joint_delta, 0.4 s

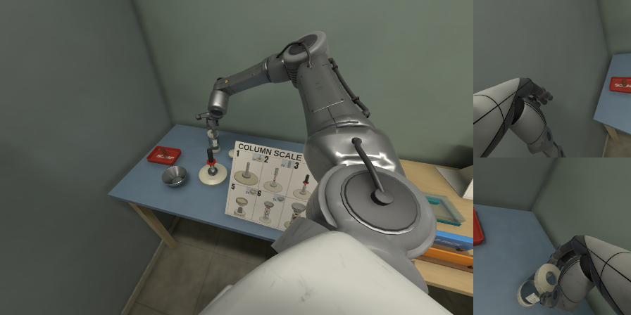R joints 93 67 -113 79 -105 40 -115, 730 -395 126, 0 0 -100, 94 -33 0, 48, tips 13 18 134, 27 83 136, 6 83 135, -11 46 60. L joints 89 64 -47 112 77 -99 65, 643 206 473, 0 0 -100, -100 0 0, 104, tips 9 10 133, 25 -112 135, 6 -113 135, -11 -113 131. Torso joints 760. Base. Head -39 44. Camera 121 -53 613, 55 -46 -70, -64 -77 0

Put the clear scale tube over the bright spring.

R540576548530631513253485t505548482i497473493m500474491r500500500 B500500500
